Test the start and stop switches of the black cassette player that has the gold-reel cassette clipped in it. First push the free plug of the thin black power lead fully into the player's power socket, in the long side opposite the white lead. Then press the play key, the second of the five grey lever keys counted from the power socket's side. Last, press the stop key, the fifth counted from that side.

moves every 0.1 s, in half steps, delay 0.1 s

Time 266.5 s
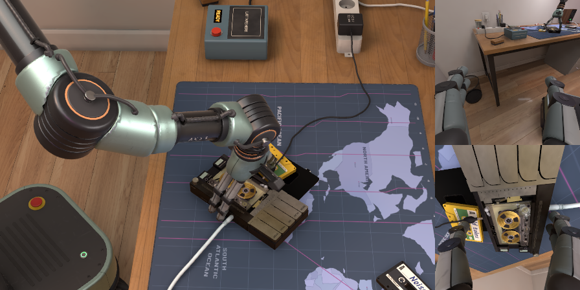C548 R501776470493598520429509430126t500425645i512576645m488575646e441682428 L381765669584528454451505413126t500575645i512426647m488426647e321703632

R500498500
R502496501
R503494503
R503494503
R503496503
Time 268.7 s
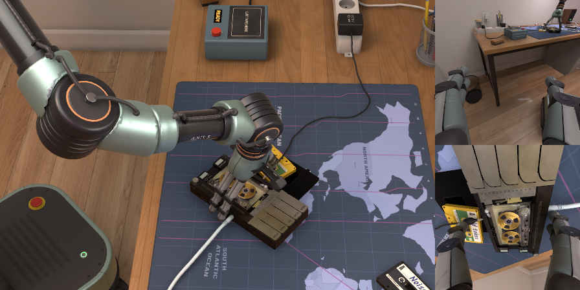C548 R501776469491598518429506430126t500422644i512577646m488577645e442683429 L381765669584528454451505413126t500575645i512426647m488426647e321703632

R498500499499500502500
R498500499497500503500
R497500497t500501501
Rt500502501
hold
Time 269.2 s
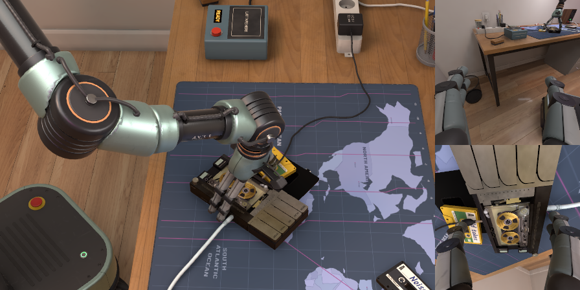C548 R501776469490598516429504430126t500420643i512577646m488577645e442684430 L381765669584528454451505413126t500575645i512426647m488426647e321703632

hold
Rt500503501
Rt500504502
hold
R497500497
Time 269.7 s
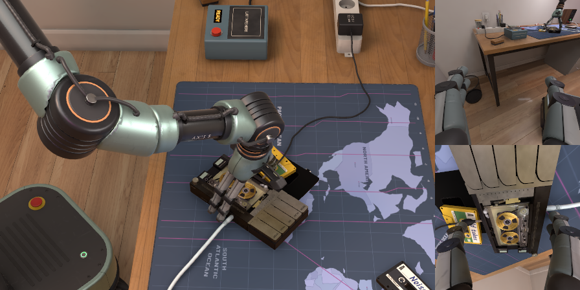C548 R501776469490598516429504430126t500421644i512577646m488577645e442684430 L381765669584528454451505413126t500575645i512426647m488426647e321703632

R494500495t500504502
hold
Rt500505502
R497500497
hold
Rt500505502
hold
Rt500506502
R496502495
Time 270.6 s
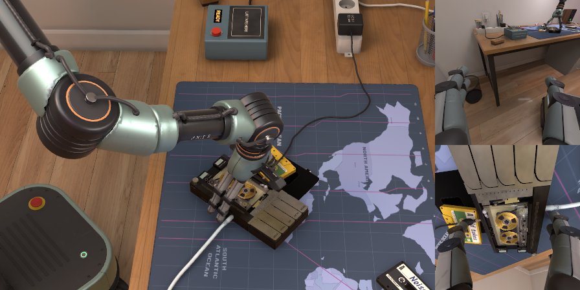C548 R501776469490598517429505430126t500422644i512577646m488577645e442684429 L381765669584528454451505413126t500575645i512426647m488426647e321703632

R494504494497502503500
R494504494495502504500
R494504494495500504500
R496506493495500506500
R495506491t500508503
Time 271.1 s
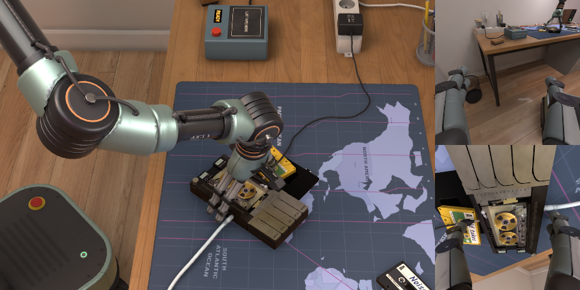C548 R501776468489598515428503430126t500420643i512577646m488577645e442685430 L381766669584528454451505413126t500575645i512426647m488426647e321703632

hold
R494506494t500509504
hold
Rt500510505
Rt500511505
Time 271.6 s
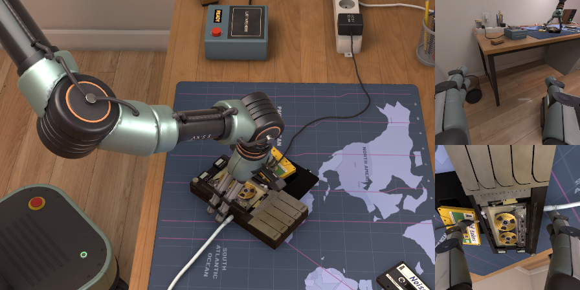C548 R501776468489598515428503430126t500420643i512577646m488577645e442684430 L381765669584528454451505413126t500575645i512426647m488426647e321703632

R494506494
R493508492
R491510490495500506500t500511505
R491510490494500506500
R491510490t500512505
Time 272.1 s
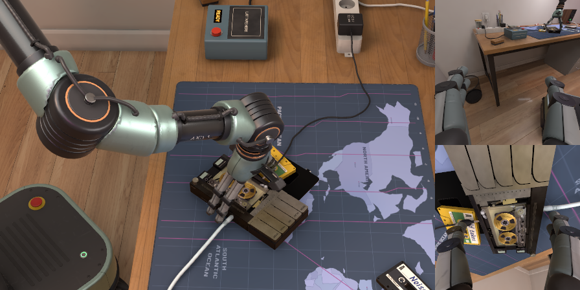C548 R500776468489598515429503430126t500419643i512577646m488577645e441684430 L381766669584528454451505413126t500575645i512426647m488426647e321703632

Rt500513505
Rt500514505
hold
Rt500514506i500497501m500499500
Rt500507504
Rt500512505i500492503m500494502
R493510492492500509500t500521508i500486505m500487505
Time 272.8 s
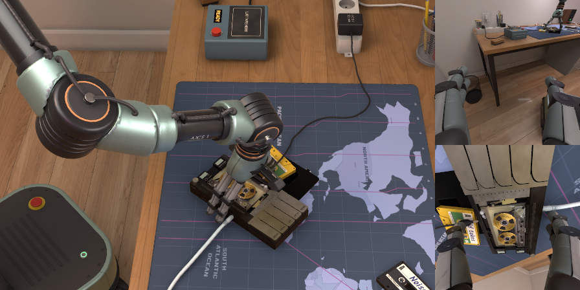C548 R500776468489598515429503430126t500418642i512573647m488575646e441684430 L381765669584528454451505413126t500575645i512426647m488426647e321703632

R496510493t500533509i500478505m500479506
R494512494492502509500t500533509i500481504m500482505
Rt500531508m500488503
Rt500528507i500490501m500490502
Rt500524507i500492501m500493502
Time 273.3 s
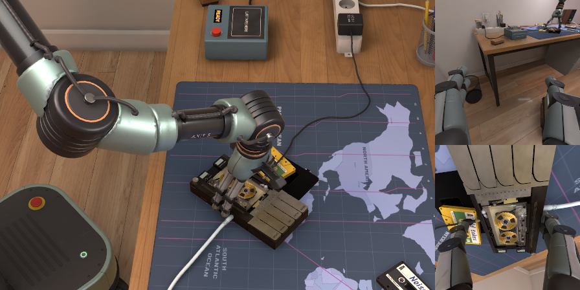C548 R501776468489598515428503430121t500424645i512561650m488563650e442685430 L381765669584528454451505413126t500575645i512426647m488426647e321703632

Rt500522506i500494500m500495501
Rt500504501i500511496m500510496
Ri500512496m500511496
Rt500507503i500506498m500506498
R493514490t500518507i500492502m500494502
Rt500528508i500482504m500483504
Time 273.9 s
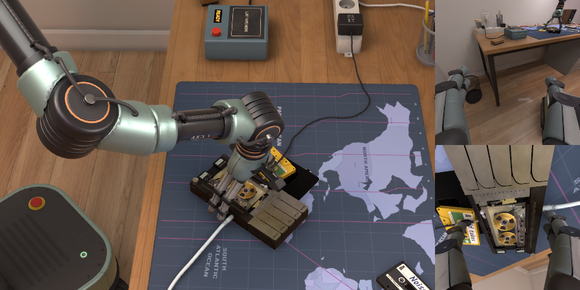C548 R500776468489598515428502430126t500420643i512568647m488570648e442685431 L381765669584528454451505413126t500575645i512426647m488426647e321703632

Rt500537508i500478503m500478504
Ri500483502
Rt500532507i500486502m500486502
Rt500528506i500488501m500489501
Rt500507501i500510497m500509496
Ri500512496m500510496
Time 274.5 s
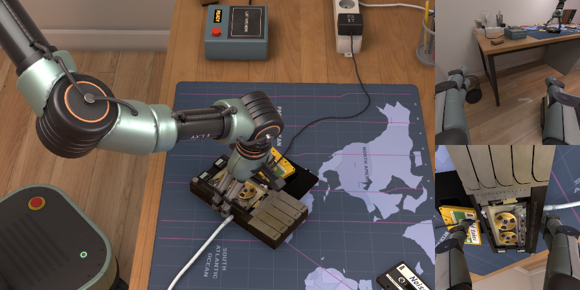C548 R501776468489598515428503430121t500424644i512561649m488562649e442685430 L381765669584528454451505413126t500575645i512426647m488426647e321703632

R492514488t500510502i500513496m500510496
Rt500513504i500504499m500504499
Rt500515505i500499500m500499500
Rt500516506i500497501m500498501
Rt500518507m500498501
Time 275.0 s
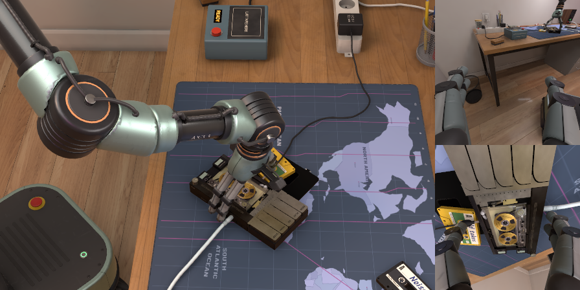C548 R501776468488598514429502430126t500422642i512571646m488571646e442685431 L381766669584528454451505413126t500575645i512426647m488426647e321703632

Rt500519507i500497501m500497501
Rt500512505
Rt500515505i500493502m500493502
R491514490t500523507i500488503m500488503
Rt500533507i500482503m500482503
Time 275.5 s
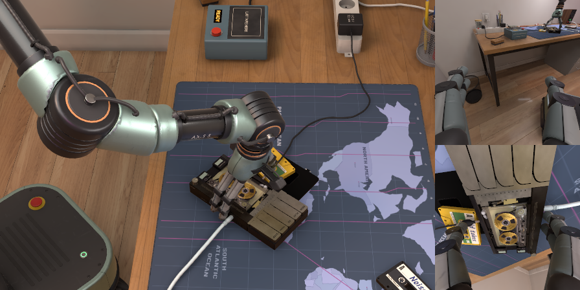C548 R501776468489598514428502430124t500423643i512564648m488564648e442685431 L381766669584528454451505413126t500575645i512426647m488426647e321703632

R493514490i500485503m500484503
Rt500533506i500486502
Ri500486502m500484502
hold
Rt500532506i500485502
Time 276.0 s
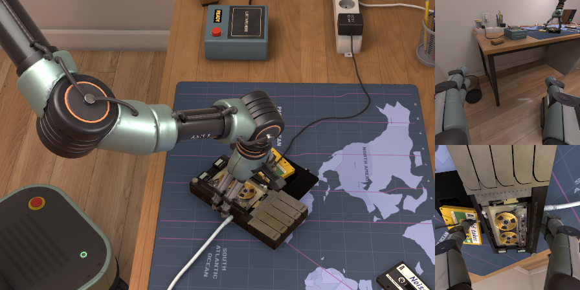C548 R501776468489598515429503430119t500426644i512561649m488563648e442685431 L381765669584528454451505413126t500575645i512426647m488426647e321703632

Rm500484502
Rt500532505i500485501
Rm500484502
hold
Rt500533505i500484502m500483502
R493516490490502509500t500539505i500479502m500478502
Rt500540505i500478502m500477502
R495516489t500542504i500477501m500476501
Rm500476501
Rt500542503i500478501m500477501
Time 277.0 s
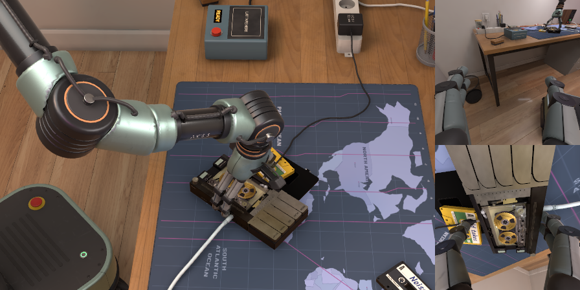C548 R501776468489598515428502430114t500428644i512558648m488559648e442685431 L381765669584528454451505413126t500575645i512426647m488426647e321703632

Rm500478501
R493518490491500511500t500538503i500481501m500480501
Rt500533502i500484500m500483500
Rt500498499i500511497m500509497
Rt500496499i500512497m500510497
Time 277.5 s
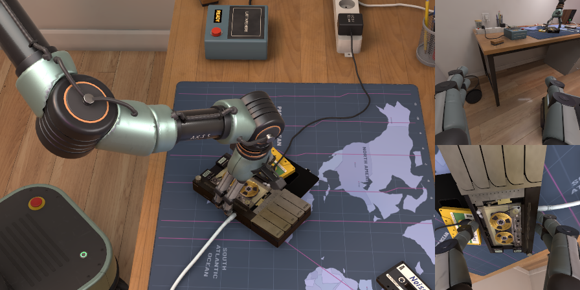C548 R501776468489598514428502430096t500441646i512554649m488555648e442685431 L381765669584528454451505413126t500575645i512426647m488426647e321703632

Ri500512497m500510498
Ri500504499m500504499
R496514495495500506500t500498501i500499500m500499500
R497508497497500503500i500497501
R498500499499500502500
